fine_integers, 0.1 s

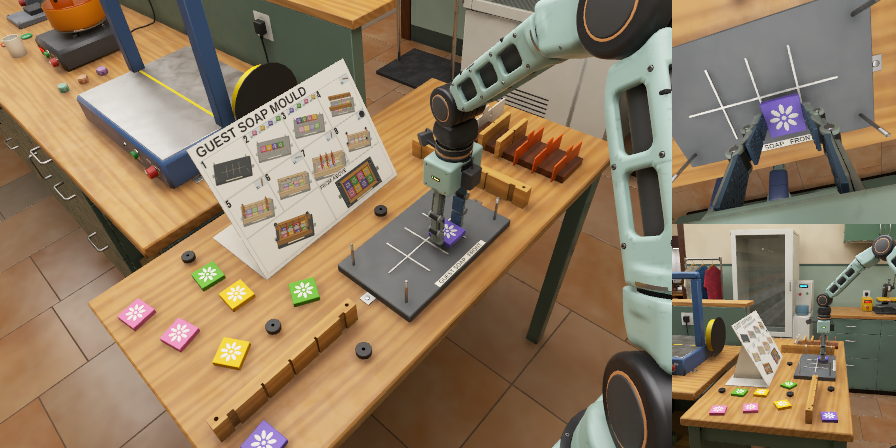R 496 -220 63, 0 0 -100, 11 -99 0, 52. Base. Camera 45 324 774, 60 -38 -70, -61 -79 -10
49630,-21961,6340,-31362,-1660,67,5186,0,0,0

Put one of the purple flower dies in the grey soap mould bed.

49678,-21905,6106,-31358,-1657,64,4736,1,0,0
